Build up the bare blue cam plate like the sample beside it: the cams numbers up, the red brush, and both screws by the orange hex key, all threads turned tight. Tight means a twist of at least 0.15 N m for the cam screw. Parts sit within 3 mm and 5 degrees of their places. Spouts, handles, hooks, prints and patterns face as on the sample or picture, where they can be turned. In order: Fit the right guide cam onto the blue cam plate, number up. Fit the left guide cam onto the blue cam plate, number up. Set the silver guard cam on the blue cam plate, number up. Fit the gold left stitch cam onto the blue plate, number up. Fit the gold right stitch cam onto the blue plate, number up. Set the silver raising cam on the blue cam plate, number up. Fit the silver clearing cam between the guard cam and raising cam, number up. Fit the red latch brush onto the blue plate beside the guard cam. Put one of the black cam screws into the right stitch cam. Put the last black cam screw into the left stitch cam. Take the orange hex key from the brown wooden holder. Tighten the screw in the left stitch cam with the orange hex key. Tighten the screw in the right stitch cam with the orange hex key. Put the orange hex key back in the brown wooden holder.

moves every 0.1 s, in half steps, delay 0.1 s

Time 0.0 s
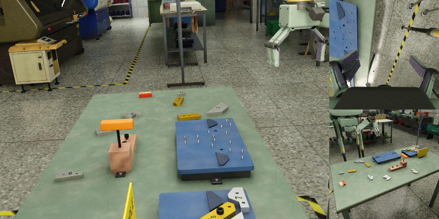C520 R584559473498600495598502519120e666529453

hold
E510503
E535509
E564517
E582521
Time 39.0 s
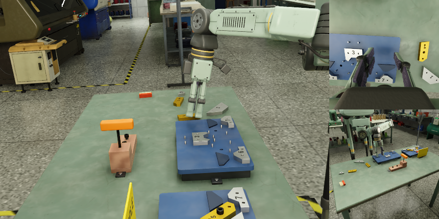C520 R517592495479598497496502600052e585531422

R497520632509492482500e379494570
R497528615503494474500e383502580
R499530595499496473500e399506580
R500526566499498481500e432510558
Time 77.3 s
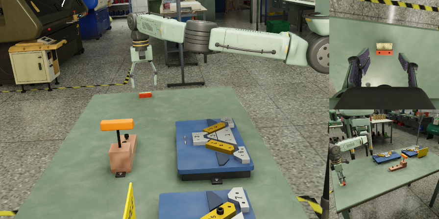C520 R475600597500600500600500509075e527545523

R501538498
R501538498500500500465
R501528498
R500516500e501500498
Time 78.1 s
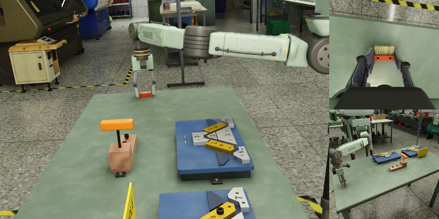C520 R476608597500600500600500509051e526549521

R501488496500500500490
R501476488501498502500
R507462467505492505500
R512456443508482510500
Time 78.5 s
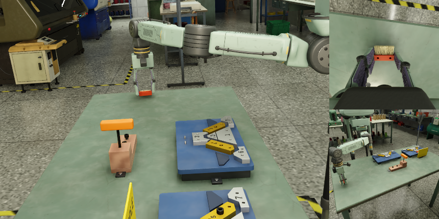C520 R476605595498600501599502510051e526548519

R516456419514476518500e500460365
R522464404518472524500
R527468389520466526500
R529472381520462526500e547472339
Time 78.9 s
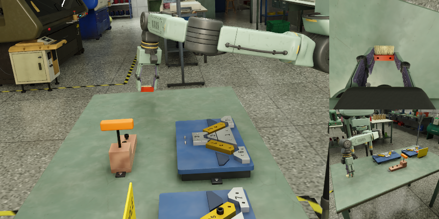C520 R480596576481598510594515530051e526540492

R530476378516458517500e557470360
R532478370513454506500e563476376
R529484373509454498500e563484399
R530488369506452493500e567486407
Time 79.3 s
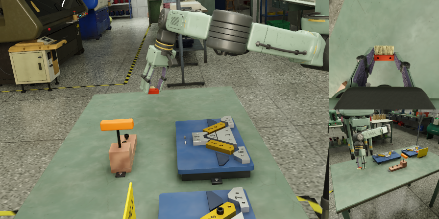C520 R486591553467594513580520556051e538534461

R532490370506450493500e575488411
R532490370505450495500e579492418
R532496370506452493500e583496423
R529498371505454491500e583498432
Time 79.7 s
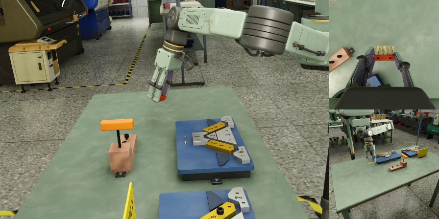C520 R493589522466594506552513585051e554532441

R530502369502454484500e578500445
R532504370501456473500e566502458
R533508372503460466500e557504466
R533512374504464464500e549508472
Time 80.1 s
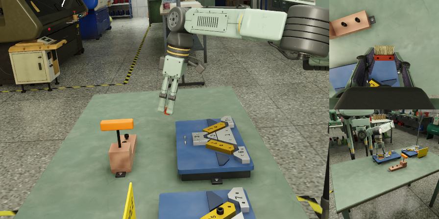C520 R500589493480598499523506597051e572532428

R531518382504470470500e544516475
R526524397504478478500e544520475
R519522424501486488500e536514481
R510514457e524504490
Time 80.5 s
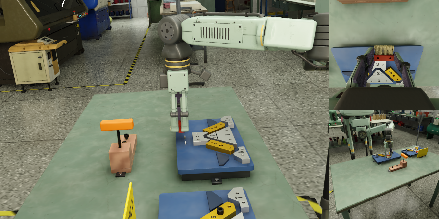C520 R507594470499600501503499600051e583536421

R503508482e509502496
hold
R500502500
hold
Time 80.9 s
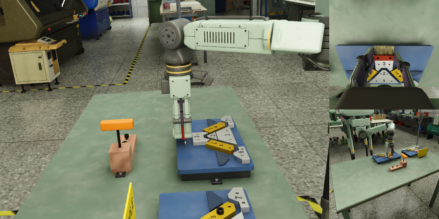C520 R508595466500600500502500600051e586537420

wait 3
R502504501
R502506501
R502508501
R500508500
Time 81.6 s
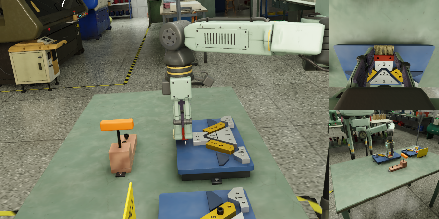C520 R508596466500600500502500600051e586537420

R500510500
R500512500
R500516500
R500520500
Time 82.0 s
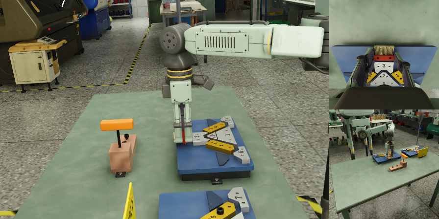C520 R508598466500600500502500600051e586538420

R500528500
R500534500
R500530500
hold
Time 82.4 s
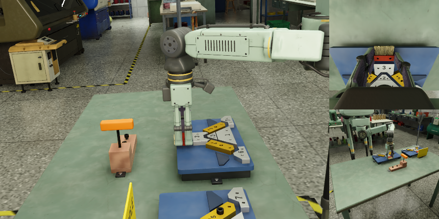C520 R508601466499600500502500600052e585540419

hold
hold
R500512500
R500506500501498498510
R500504500501498498506
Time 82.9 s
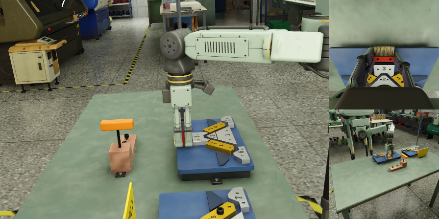C520 R508601466500600500503500600051e585540419

R500502500
R500500500
hold
hold
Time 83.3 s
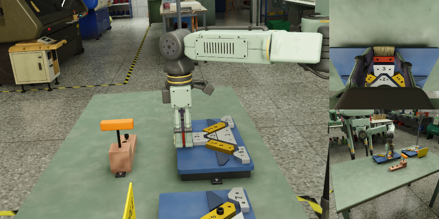C520 R508602466500600500502500600057e585541419

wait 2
R500488500e504488501
R498476501499500502500e503482503
R481462507497500510500e498478506
R458456515495500517477e484476512
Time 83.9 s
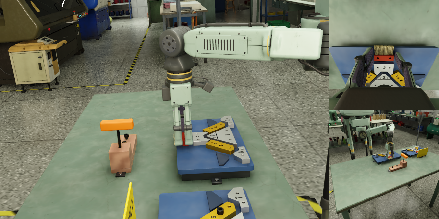C520 R508599466500600500502500600057e585538420

R426460527494500521500e459480522
R400472539497500520500e433490531
R386488545e409500545
R381500546502500501500e392510559
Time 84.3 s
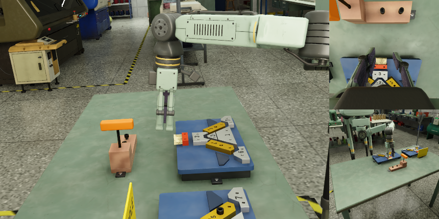C520 R493591472487599497502504600042e577535424

R399514543504500485500e389518571
R420524534505500474500e398522578
R447524525503500480500
R474518511502500492500
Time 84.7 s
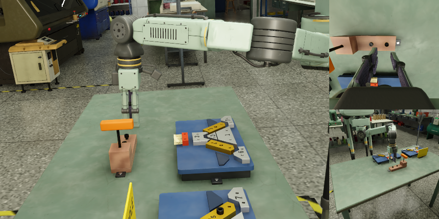C520 R471593481497600499502501600034e553538439

R491508504
hold
R500502500
hold
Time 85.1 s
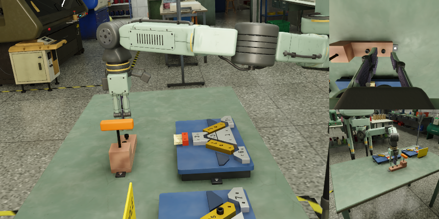C520 R468595482500600500502500600034e549540443

hold
hold
R500512500
R501524498
R501530498
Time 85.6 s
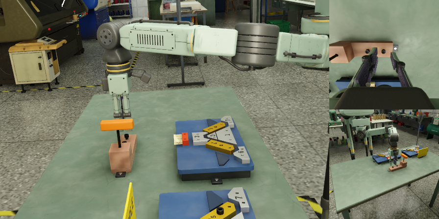C520 R468596482500600500502500600034e549540443

R500530500500500500466
R500522500
R500514500
hold
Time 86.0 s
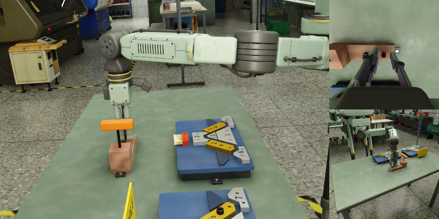C520 R468602482500600500502500600029e549544442

hold
hold
hold
hold
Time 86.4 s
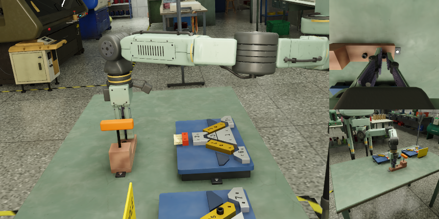C520 R468603482500600500502500600010e549544442

hold
R500490500
R502478499499500502500e502484501
R513462499498498508500e520472487
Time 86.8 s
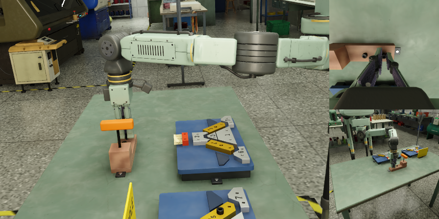C520 R468602482500600500502500600010e549544442

R527454499498496516500e542464470
R549454497495492532500
R570462494496488545500
R594472497498486537500
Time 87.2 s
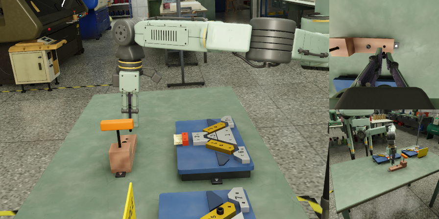C520 R474593482486599497498503600010e559536435

R612480500502482521500e609472449
R623488499505480505500
R625494497507478491500
R623502499509480474500e559492483
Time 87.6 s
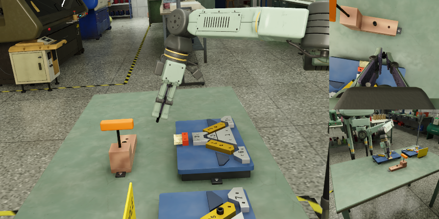C520 R497588481467594494485501599010e583531423

R618508500512482456500e535490493
R606514498512484456500e524500494
R589520500509488467500e525506492
R565518499506494479500
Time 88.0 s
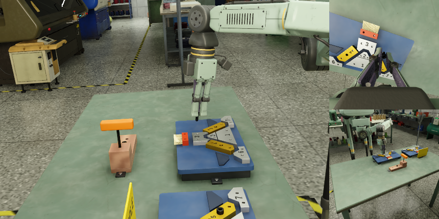C520 R522589481491600498471499596010e594529420

R535510499
R515506500
R504504501
hold
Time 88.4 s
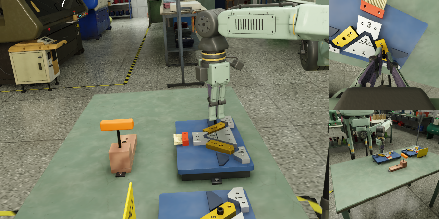C520 R531592480499600500468499595010e598531419

R500502500
hold
hold
hold
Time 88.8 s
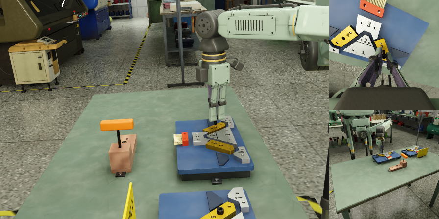C520 R531593481500600500468500595010e598531419

R500504500
R500508500498500499500
R500510500
R502512501
R502514501
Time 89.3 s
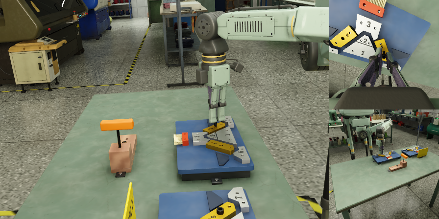C520 R531594481500600500468500595010e597531419

R500514500
R498514499
R500512500
R502508501
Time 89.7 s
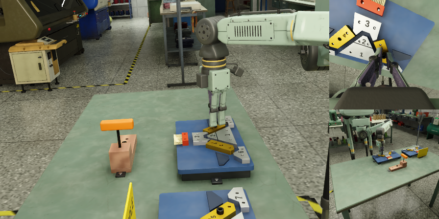C520 R531597481500600499468500595010e597533418

hold
hold
R502502501501500498510
hold
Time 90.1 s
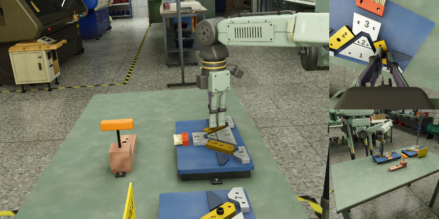C520 R531598481500600500468500595010e597533418

hold
hold
hold
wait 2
R498488499
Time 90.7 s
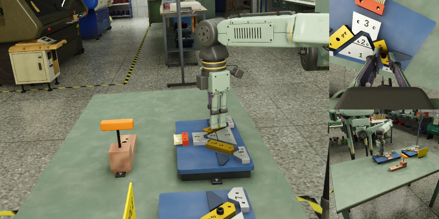C520 R532598481500600500468500595020e597533418

R496478499499500502500
R480472497499502504500e496484507
R458472493497506510514e487484509
R428474489493510525500e486490506
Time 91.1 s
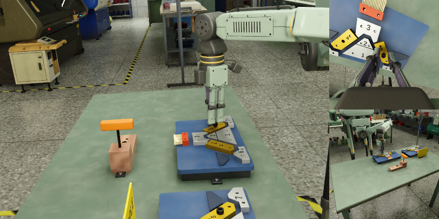C520 R528593480498600499470500595020e596531419

R407482483490514537500e487500503
R391488480487518538500e474506505
R381494480488520530500e459510507
R375500478489520518500e440512515
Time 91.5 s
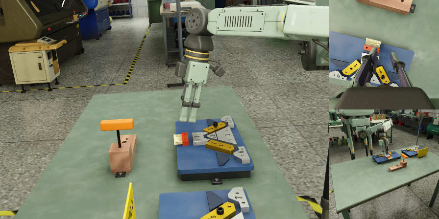C520 R508589476474596493480501598034e592531420

R374504476492522506500e426518521
R386508479498520485500e405518536
R399514482504516464500e386520553
R413520486507512458500e382524565
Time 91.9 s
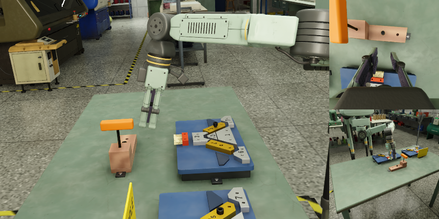C520 R482590472478597494496505600034e575534425

R427522488508510465500e396528567
R450520492504506478500e432520550
R474516497
R488508497500500500500
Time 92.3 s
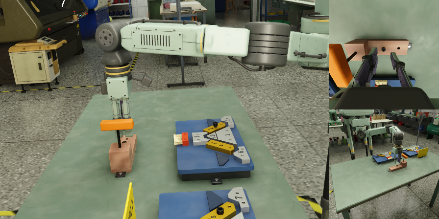C520 R468595470500600500502500600034e554539438

hold
hold
hold
hold
R500512500
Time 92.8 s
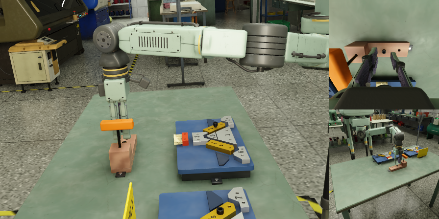C520 R467595469500600500502500600034e553540439

R499524502
R499530502
R500528500500502500466
R500522500
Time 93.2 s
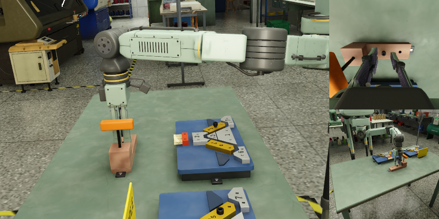C520 R467599469500600500502500600034e552542439

R500514500
R500506500
hold
hold
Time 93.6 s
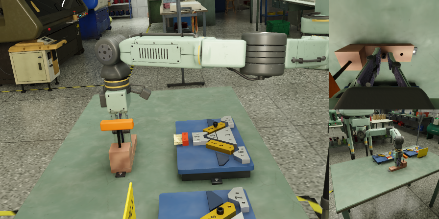C520 R467603469500600500503500600014e552544438

hold
hold
hold
R500488500
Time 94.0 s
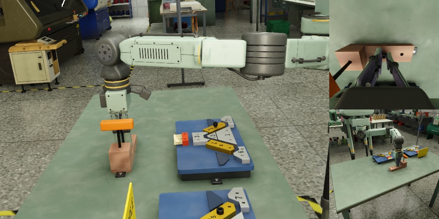C520 R467603469500600500503500600010e552544438

R502476501e503480503
R514462495498496508500
R530452490495494517500
R551454481491492533500
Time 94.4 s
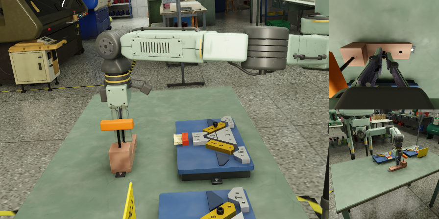C520 R468598469498600499502501600010e555540437

R569464476488490544500
R592474474492488537500e637470434
R610478470497484520500e630474451
R619488467500482506500e620484465
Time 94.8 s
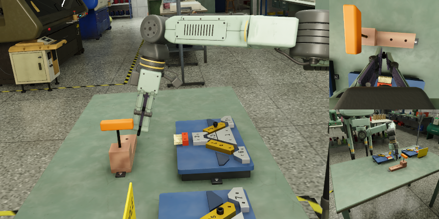C520 R480590465473596491495508600010e579533424

R624494464503480497500e617488474
R622502465510480480500e594494484
R617508468517482461500e562498492
R605516473519486455500e541504495
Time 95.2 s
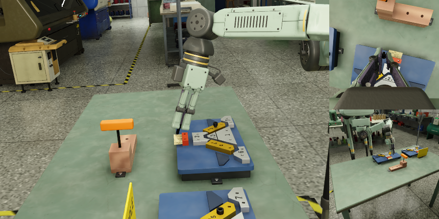C520 R509588457473596489479506598010e604530418

R589518477516492463500e533512495
R565516483513496477500e530512496
R538512490508498488500
R516508496
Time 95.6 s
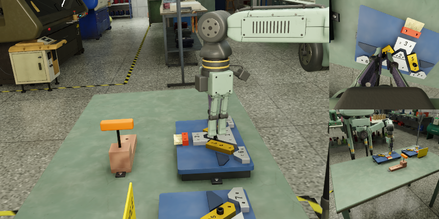C520 R529591452498600499473500596010e613532417

R506506500
hold
R500502500
hold
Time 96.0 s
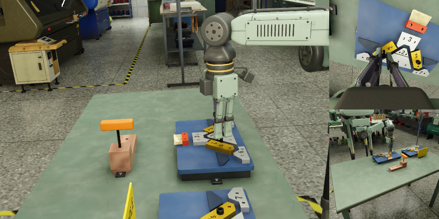C520 R531592451500600500472500596010e615533416

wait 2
R500504500
R501508498
R500512500
R500512500
